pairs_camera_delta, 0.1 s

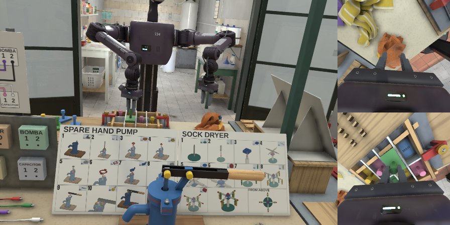R -212 -13 1538, -8 94 33, -90 -22 39, 21. L 217 -58 1600, -8 94 34, -70 -30 65, 38. Base. Camera 664, 8 -94 -34

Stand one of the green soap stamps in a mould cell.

R: position x=+0 y=+5 z=+2 grip=-20 | L: position x=+0 y=+0 z=+0 rotation rx=+0.1 ry=+0.0 rz=+0.0 | base forward=+0 left=+0 turn_left=+0.0
